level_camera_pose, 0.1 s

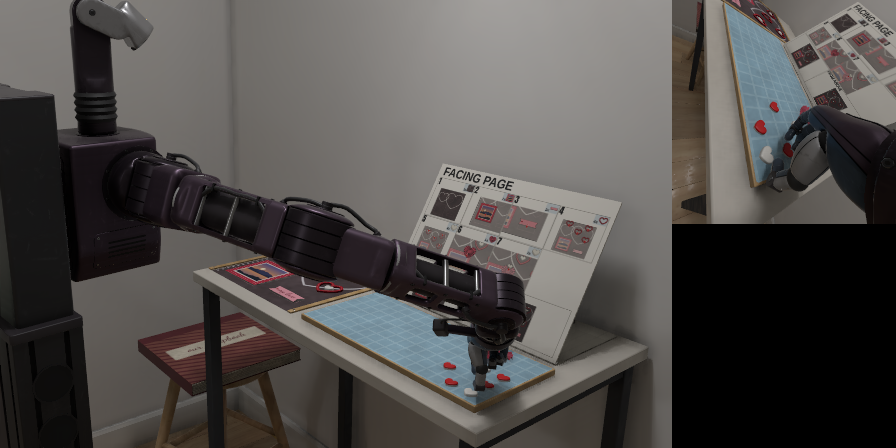R 223 534 1003, 0 100 3, 11 -3 99, 17, tips 14 19 91, 14 60 92, 5 36 63, -8 34 55, -18 33 50. Base. Camera 564, 0 27 96, 100 -1 0
R556634501500600503511497599017t500500500i500500500m500500500r500500500l500500500 B500500500

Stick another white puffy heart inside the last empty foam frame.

R556634500500600503511497599018r500500501
